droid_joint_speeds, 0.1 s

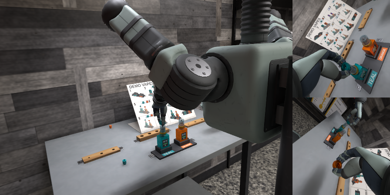R joints 144 38 -6 117 -11 -26 -98, 414 -249 134, 1 0 -100, 26 96 0, 21, tips 13 21 104, 20 55 105, 6 56 105, -8 36 47. L joints 132 15 45 137 40 29 0, 403 63 149, 0 -1 -100, -94 33 -1, 21, tips 13 -22 105, 20 -56 105, 6 -54 105, -8 -36 47. Torso joints 806. Base. Camera -240 497 451, 85 -48 -24, -50 -86 -7

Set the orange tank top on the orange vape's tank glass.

[0.00, 0.00, 0.01, 0.00, 0.00, 0.00, 0.01, 0.92, 0.000, 0.000, 0.000, 0.000, 0.000, 0.000, 0.000, 0.000, 0.000, 0.000, 0.000, 0.000, -0.08, 0.02, -0.06, 0.01, -0.04, 0.11, -0.06, 0.93, 0.000, 0.000, 0.000, 0.000, 0.000, 0.000, 0.000, 0.000, 0.000, 0.000, 0.000, 0.000, 0.000, 0.000, 0.000, 0.00]
